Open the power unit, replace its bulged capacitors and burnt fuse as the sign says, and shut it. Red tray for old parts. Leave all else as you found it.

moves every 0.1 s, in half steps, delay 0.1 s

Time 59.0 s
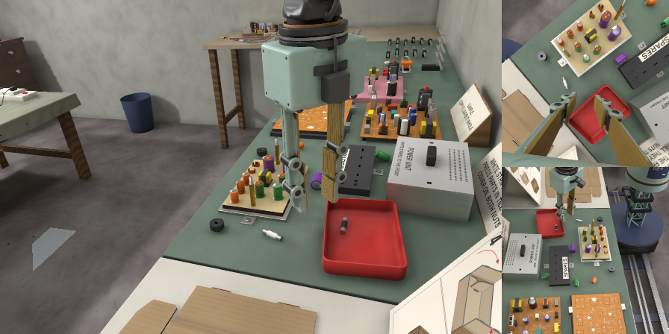C528 R525582378501600500593499537047e469395356

R461500498498566502500
R463500498500566502500
R461500498500566502500
R463500498500566502500
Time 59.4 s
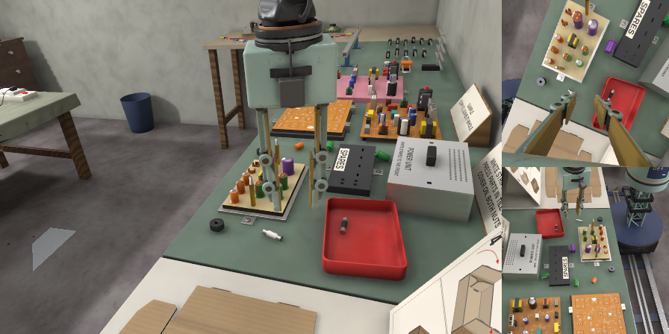C528 R517582377501600500599499489047e466393357

R463502498500566502500
R465506498500562502500
R471516499500548502500
R480524499500534502500
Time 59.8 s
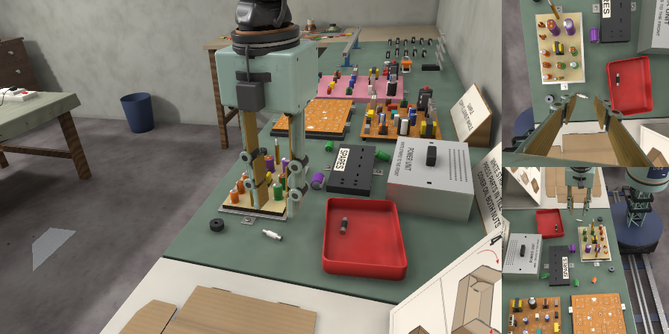C528 R510583377501600500584500446047e464391357

R490528500500520500500
R496528499
R498522500
R500512500
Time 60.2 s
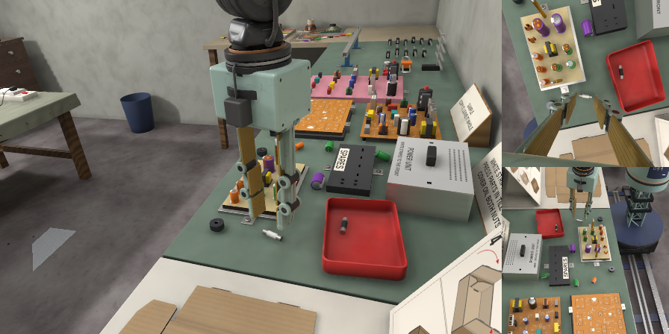C528 R507588377501600500577500436047e466394359

R500504500
hold
R500502500
hold
hold
